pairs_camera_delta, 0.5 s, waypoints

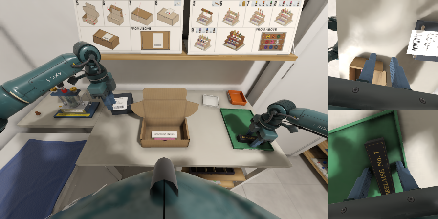R 419 144 588, 0 69 72, -13 72 -68, 49. L -226 -24 523, 6 71 70, 1 -70 71, 28. Base. Head 0 46. Camera 545, 0 -70 -72

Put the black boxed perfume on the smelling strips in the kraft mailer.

R: position x=+0 y=+0 z=+0 grip=-24 | L: position x=+0 y=+0 z=+0 | base forward=+0 left=+0 turn_left=+0.0 | head pan=-0.1 tilt=+0.0
